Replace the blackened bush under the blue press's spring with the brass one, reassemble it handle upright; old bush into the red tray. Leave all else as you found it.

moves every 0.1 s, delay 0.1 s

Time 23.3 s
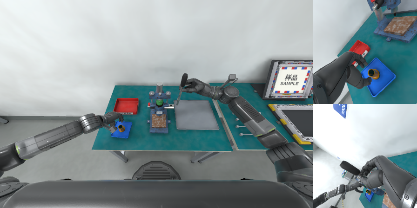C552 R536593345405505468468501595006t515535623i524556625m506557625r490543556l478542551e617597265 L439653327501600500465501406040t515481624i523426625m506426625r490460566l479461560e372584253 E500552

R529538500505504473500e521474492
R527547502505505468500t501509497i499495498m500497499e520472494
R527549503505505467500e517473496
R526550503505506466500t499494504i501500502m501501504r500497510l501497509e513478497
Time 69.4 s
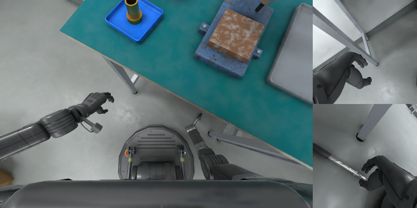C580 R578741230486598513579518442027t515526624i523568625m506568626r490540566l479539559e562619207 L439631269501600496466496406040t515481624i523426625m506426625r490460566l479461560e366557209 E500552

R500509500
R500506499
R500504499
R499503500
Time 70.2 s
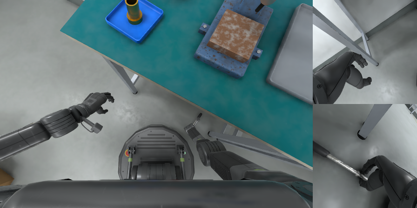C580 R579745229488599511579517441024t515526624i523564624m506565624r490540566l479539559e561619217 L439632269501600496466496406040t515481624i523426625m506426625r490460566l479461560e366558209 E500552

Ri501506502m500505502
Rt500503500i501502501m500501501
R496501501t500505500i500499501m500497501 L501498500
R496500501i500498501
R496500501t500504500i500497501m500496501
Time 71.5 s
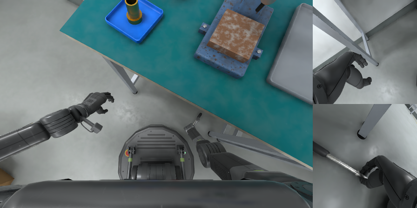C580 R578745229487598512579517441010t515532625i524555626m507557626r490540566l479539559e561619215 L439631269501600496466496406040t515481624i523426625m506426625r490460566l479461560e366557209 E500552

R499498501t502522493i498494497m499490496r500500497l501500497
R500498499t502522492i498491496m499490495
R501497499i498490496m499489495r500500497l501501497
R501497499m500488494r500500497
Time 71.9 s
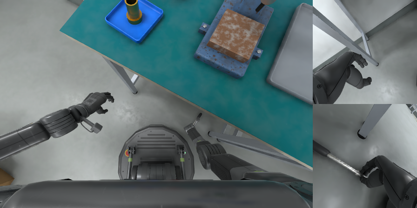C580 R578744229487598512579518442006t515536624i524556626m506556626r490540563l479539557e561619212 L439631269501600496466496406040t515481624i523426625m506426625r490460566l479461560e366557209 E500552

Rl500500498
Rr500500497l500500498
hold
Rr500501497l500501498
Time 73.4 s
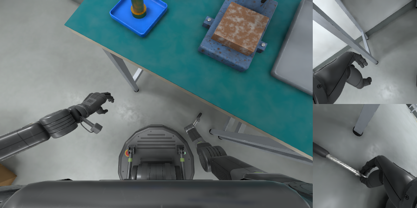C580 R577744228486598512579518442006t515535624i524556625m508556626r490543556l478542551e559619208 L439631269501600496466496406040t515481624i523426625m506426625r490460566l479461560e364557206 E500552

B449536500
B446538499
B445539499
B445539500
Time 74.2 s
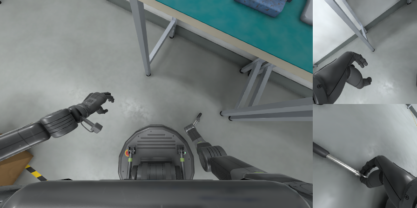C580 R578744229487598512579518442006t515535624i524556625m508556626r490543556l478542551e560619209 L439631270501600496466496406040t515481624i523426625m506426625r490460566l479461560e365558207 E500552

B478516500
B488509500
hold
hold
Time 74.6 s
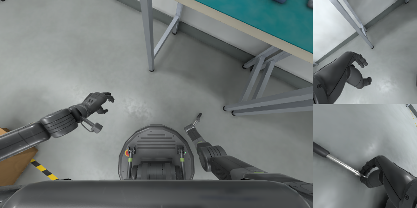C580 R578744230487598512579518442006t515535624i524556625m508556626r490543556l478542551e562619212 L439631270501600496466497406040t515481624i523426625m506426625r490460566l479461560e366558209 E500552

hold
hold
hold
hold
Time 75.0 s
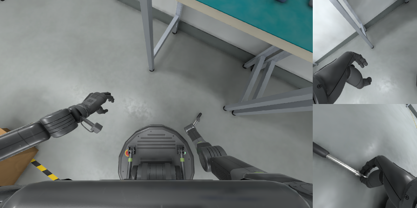C580 R578744229487598512579518442006t515535624i524556625m508556626r490543556l478542551e561619211 L439631269501600496466496406040t515481624i523426625m506426625r490460566l479461560e366557209 E500552

hold
Rt502516495i498494498m498491496
Rt501505499i499498500m499497499
Rt500499500i500501500m500501500
Rt500499500m501501500
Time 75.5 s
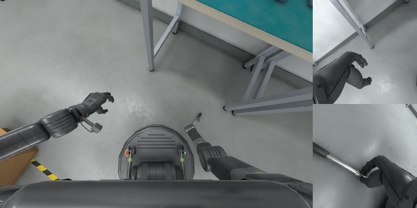C580 R578744229487598512579518442007t515534625i524556626m507557626r490543556l478542551e561619211 L439631269501600496466496406040t515481624i523426625m506426625r490460566l479461560e366557209 E500552

Rt500498500i500502500m501502500
Rt500497500i500503500m501503500
Rt500495500i500506500m500507500r500499501l500499501
Rt500493500i500509500m499509500r500499502l500498504
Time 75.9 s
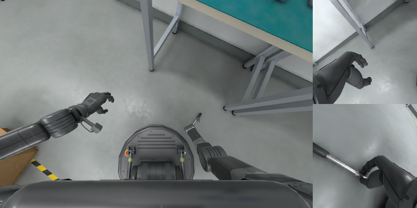C580 R578744229487598512579518442014t515531625i524560625m508560626r490543556l478541551e561619211 L439631269501600496466496406040t515481624i523426625m506426625r490460566l479461560e366557209 E500552

Rt500495500r500498506l500499503
Rr500499504l501498503
Rr500499507l501499504
hold
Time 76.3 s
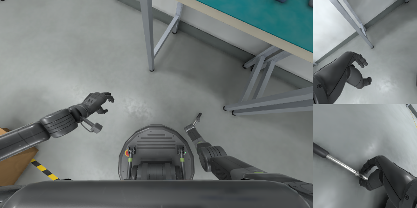C580 R578744229487598512579518442026t515526625i524567626m507567626r490541562l479539556e561619211 L439631269501600496466496406040t515481624i523426625m506426625r490460566l479461560e366557209 E500552

Rr500499503l500501503
Rr500500501l500500502
Rr500500501
hold
R500498500
R500492500
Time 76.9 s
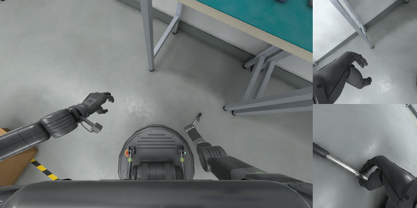C580 R578744229487598512579518442026t515526625i524567626m507567626r490540566l478539560e561619210 L439631269501600496466496406040t515481624i523426625m506426625r490460566l479461560e366557209 E500552

R501484499
R503481496500498500500
R507483492499495499500
R514488486498490498500
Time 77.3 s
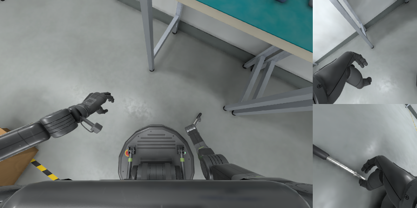C580 R579738228487598511580518443026t515526625i524567626m507567626r490540566l478539560e563618198 L439631269501600496466496406040t515481624i523426625m506426625r490460566l479461560e366557209 E500552

R520491480497486497500
R523492477497484496500
R522493478497485496500
R514496486498490498500
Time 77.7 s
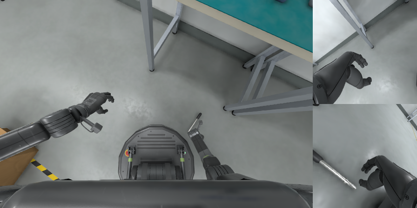C580 R587734220490599505591511459026t515526625i524567626m507567626r490540566l479539560e569615189 L439631269501600496466496406040t515481624i523426625m506426625r490460566l479461560e366558209 E500552

R505498495
hold
hold
B501500500
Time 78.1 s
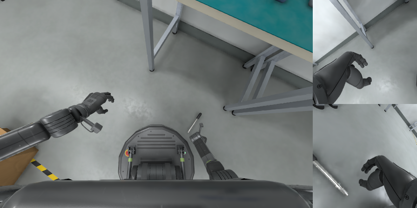C580 R589733218491600503593510465026t515526625i524567626m507567626r490540566l479539560e570614188 L439631269501600496466496406040t515481624i523426625m506426625r490460566l479461560e366558209 E500552

B507501496
B519504489
B532506480
B545508473
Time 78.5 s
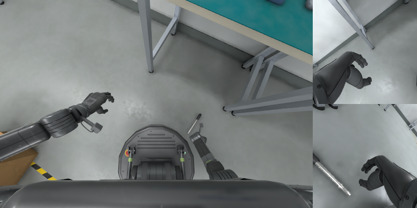C580 R589734219491599503593510465026t515526625i524567626m507567626r490540566l478539560e570615188 L439631270501600496466497406040t515481624i523426625m506426625r490460566l479461560e366558208 E500552

R500500501500500500500 B554510468
B561511464
B564511462
B564511462
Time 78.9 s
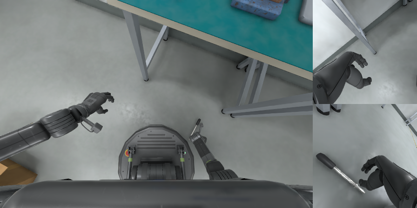C580 R589733218491600503593510465026t515526625i524567626m507567626r490540566l479539560e570614188 L439631270501600496466497406040t515481624i523426625m506426625r490460566l479461560e366558209 E500552

B559511464
B552510468
B542508474
B531506481
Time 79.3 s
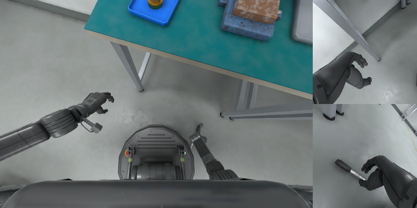C581 R589733217491600503593510465026t515526625i524567626m507567626r490540566l479539560e570614187 L439631269501600496466496406040t515481624i523426625m506426625r490460566l479461560e366557208 E500552

B518503489
hold
hold
hold
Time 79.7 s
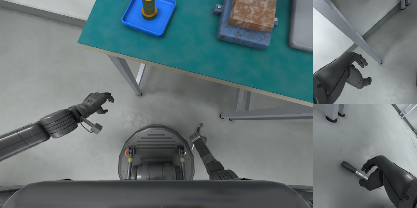C580 R589733218491600503593510465026t515526625i524567626m507567626r490540566l479539560e570614188 L439631269501600496466496406040t515481624i523426625m506426625r490460566l479461560e366557209 E500552

hold
hold
hold
hold
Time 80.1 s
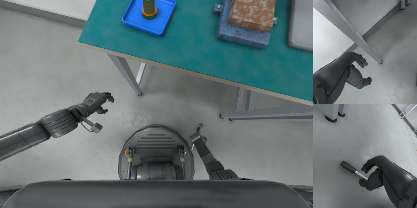C580 R589733218491600503593510465026t515526625i524567626m507567626r490540566l479539560e570614188 L439631269501600496466496406040t515481624i523426625m506426625r490460566l479461560e366558209 E500552

R503507499500501500500
R506515498500502500500
R507518499501502500500
R506517499
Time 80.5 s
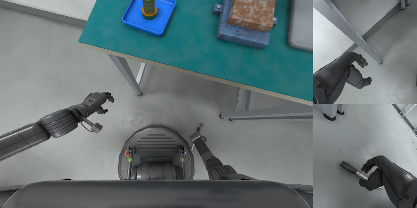C580 R591738217491600504592510463026t515526625i524567626m507567626r490540566l479539560e569616195 L439631269501600496466496406040t515481624i523426625m506426625r490460566l479461560e366558209 E500552

R503516499500501500500
R501513500
R500509500
R500505500
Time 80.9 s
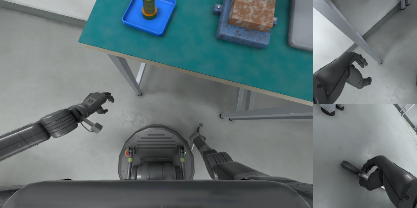C580 R592744217491600504592510462026t515526625i524567626m507567626r490540566l479539560e567619207 L439631269501600496466496406040t515481624i523426625m506426625r490460566l479461560e366558209 E500552

R500502500
hold
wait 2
Rt500506500i500494500m499493500
hold
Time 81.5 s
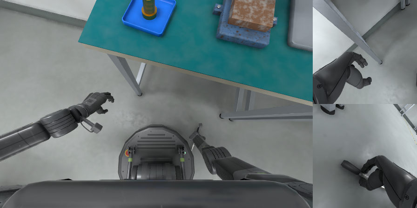C580 R592745217491600504592510462024t515527625i524566626m507566626r490540566l479539560e566619209 L439631269501600496466496406040t515481624i523426625m506426625r490460566l479461560e366557209 E500552

Rt500506500i500494500m500493500
Rt500506500i500494500m500493499
Rt500505500i500494500m500493499
Ri500494499m500499499
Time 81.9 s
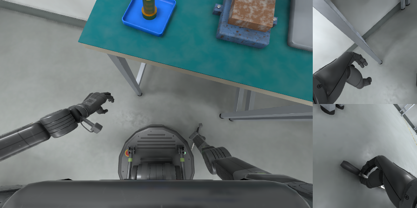C580 R592744217491600504592510462009t515533625i524558626m506558626r490540566l479539560e566619209 L439631269501600496466496406040t515481624i523426625m506426625r490460566l479461560e366557209 E500552

Rt500503499m500498499
Rt501511497i499496499m500496498r500500499l500500499
Rt502519494i498493498m499492497r500500497l501500497
Rt502524491i498490496m499489495
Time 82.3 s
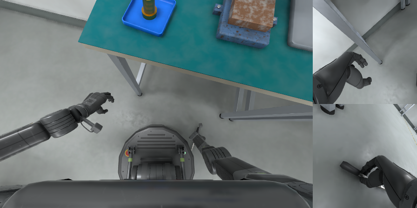C580 R592745217491600504592510462007t515535625i524557626m506557626r490540565l479539558e566619209 L439631269501600496466496406040t515481624i523426625m506426625r490460566l479461560e366558209 E500552

R500499500t502522491r500500497l501501497
R500496500t502522492i498489496r500500497l501501497
R500490500m499488495r500500497
R501482499r500500497l500500498
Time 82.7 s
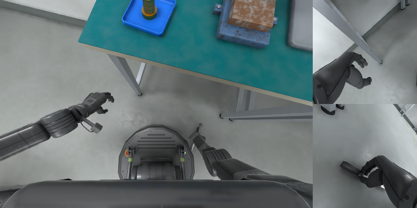C580 R592743217491600504592510462006t515535625i524556626m506557626r490540561l479540555e567618204 L439631269501600496466496406040t515481624i523426625m506426625r490460566l479461560e366557209 E500552

R501477500
R501475500m500490495r500501497l500500498
R500480501
R500489500
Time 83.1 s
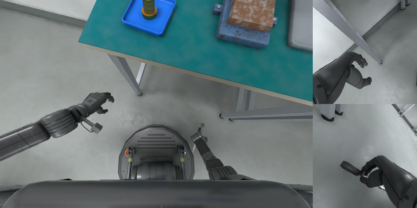C580 R592734217491600503592510462006t515535625i524556626m506556626r491541558l479540552e570614189 L439631269501600496466496406040t515481624i523426625m506426625r490460566l479461560e366558209 E500552

Rr499501498l500501499
hold
hold
Rr500502499l500501499
R500497500
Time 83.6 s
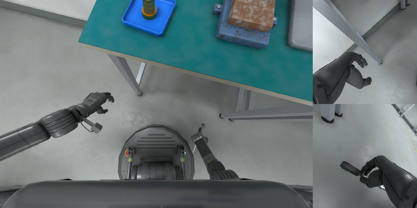C580 R592733217491600504592510462006t515535625i524556626m506556626r490542556l478541551e570614188 L439631269501600496466496406040t515481624i523426625m506426625r490460566l479461560e366558209 E500552

R501488499
R503477498
R504471497
R503470497e510486475
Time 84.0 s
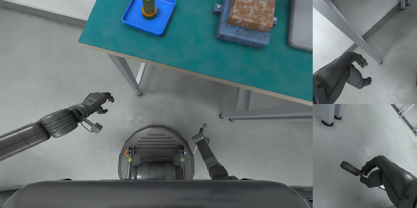C580 R593726217491600504592510462006t515535625i524556626m506556626r490543556l478542551e572611180 L439631269501600496466496406040t515481624i523426625m506426625r490460566l479461560e366558209 E500552

R502471497e510486477
R503471498e509486479
R503471497e508486480
R503472498e507487482
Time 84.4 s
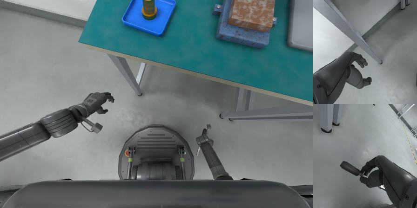C580 R594714216491600504592510462006t515535625i524556626m506556626r490543556l478542551e576605171 L439632270501600496466496406040t515481624i523426625m506426625r490460566l479461560e366558209 E500552

R502482498t503523491i497489495e505492489
hold
hold
hold
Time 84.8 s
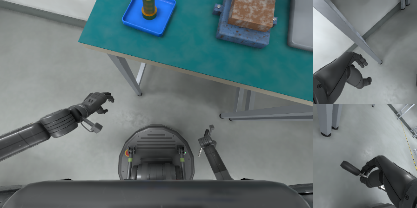C580 R595709215491600504592510462006t515535625i524556625m506556626r490543556l478542551e577602168 L439631269501600496466496406040t515481624i523426625m506426625r490460566l479461560e366558209 E500552

hold
hold
R500497501e496499499 L500496500
R500493502501500500500e490496498 L500492500e501497496
R500488502e486492497 L500487500501500500500e502495492
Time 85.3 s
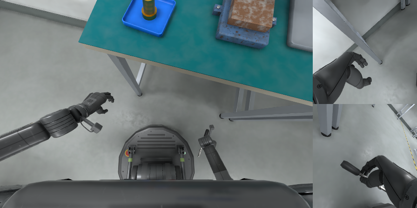C580 R594710216491600504592510462006t515535625i524556625m506556626r490543556l478542551e577603169 L439631270501600496466496406040t515481624i523426625m506426625r490460566l479461560e366558209 E500552

R501485501e486488498 L500484500e504493490
R500482501501500500500e486485499 L500481500e504490490
R500478502e487481499 L500477500e505487489
R500476500e487479498 L500475499501500500500e505485489
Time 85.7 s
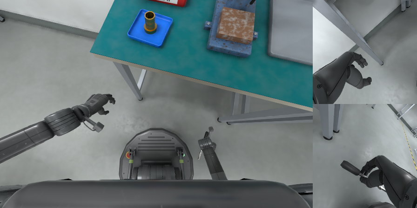C576 R594714224491599505592510462006t515535625i524556625m506556626r490543556l478542551e570609175 L439635278501600497466497406040t515481624i523426625m506426625r490460566l479461560e367566212 E500552

R500472501e488478497 L500472500e504482490
R501473500e490478497 L501474499e504483492
R500475500e491479498 L501475500e504483493
R500479500e493480500 L500479500e505485493
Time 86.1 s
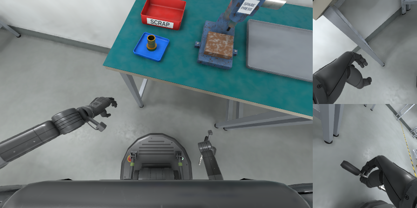C571 R594718233491599505592510462006t515535625i524556625m506556626r490543556l478542551e565615183 L439639286501600498466498406040t515481624i523426625m506426625r490460566l479461560e369573217 E500552

R500480500e494480501 L500479500e505485493
R501479500e495480500 L500479500e504484494
R501478500e495480500 L500478501e504483495
R500480499e495480500 L501480500e504484495
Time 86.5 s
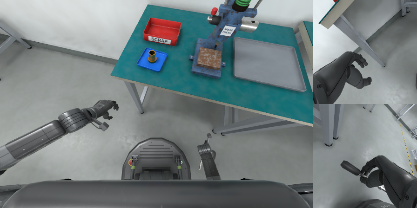C567 R594722241491599505592510462006t515535625i524556625m506556626r490543556l478542551e563620190 L438643294501600498466498406040t515481624i523426625m506426625r490460566l479461560e370579223 E500552

R500479500e495480500 L501479500e504483495
R500478500e495479500 L501479500e504483495
R500478500e496479500 L500479500e504482495
R500479499e496479501 L500480500e504482495
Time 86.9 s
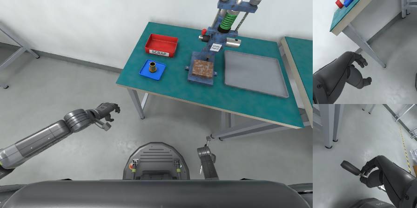C564 R594725247491599506592511462006t515535625i524556625m506556626r490543556l478542551e561624197 L439646301501600498466498406040t515481624i523426625m506426625r490460566l479461560e372584228 E500552

R501478500e496479500 L500478500e504482496
R500478500e496479500 L500478500e503481496
R500479499e497479500 L500480500e503482497
R500479499e497479500 L501480500e504482497
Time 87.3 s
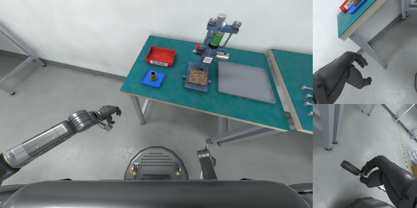C560 R594728254491599506592511462006t515535625i524556625m506556626r490543556l478542551e559626204 L438650308501600498466498406040t515481624i523426625m506426625r490460566l479461560e373587233 E500552

R501479499e497479501 L501479500e504482497
R500478500e497479500 L500478501e503481497
R500478500e497479500 L500479501499500500500e503481498
R500478499e497479500 L501478500e503481498
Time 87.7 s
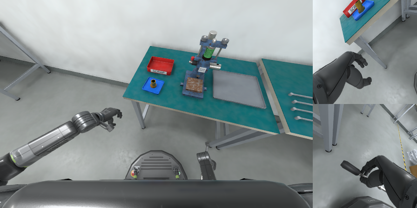C558 R594730260491599505592510462006t515535625i524556625m506556626r490543556l478542551e558628210 L438652314501600497466498406040t515481624i523426625m506426625r490460566l479461560e374590237 E500552

R500479499e497479501 L501480500e503481497
R500478500e497478501 L500479501e503481497
R500478500499500500500e497479501 L500479501e503481497
R501478500e497479501 L500478501e502480498
